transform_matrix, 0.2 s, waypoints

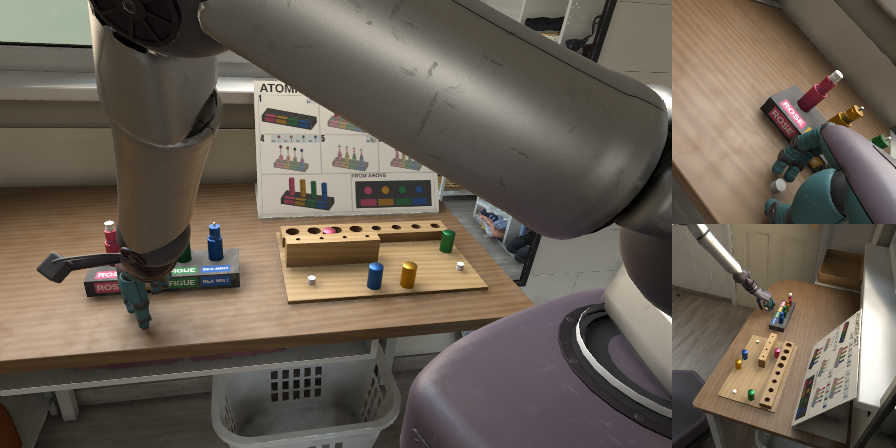R 573 305 17, 6 0 -100, 100 5 6, 25, tips 15 27 124, 24 67 125, 6 67 125, -10 40 66, -22 39 59. Camera -31 339 479, 76 -45 -47, -48 -87 7
matrix: -0.045 0.997 0.063 0.573 0.999 0.045 0.002 0.305 -0.001 0.063 -0.998 0.017; gripper: 0.025; thumb: 0.015 0.027 0.124; index: 0.024 0.067 0.125; middle: 0.006 0.067 0.125; ring: -0.010 0.040 0.066; little: -0.022 0.039 0.059

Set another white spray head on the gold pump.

gripper: 0.014; thumb: 0.015 0.033 0.124; index: 0.024 0.063 0.125; middle: 0.007 0.061 0.125; little: -0.021 0.040 0.059
